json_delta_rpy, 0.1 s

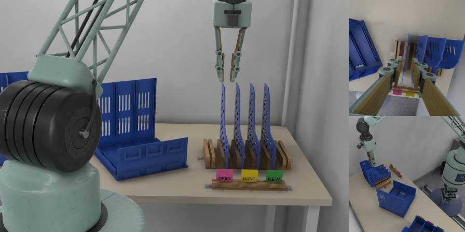R 158 -893 290, 0 0 -100, -82 -57 0, 24. Base. Camera -585 537 693, 52 -79 -33, -83 -56 3

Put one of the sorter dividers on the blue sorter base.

{"arm": {"position": {"x": -0.2, "y": 0.1, "z": -4.2}}}
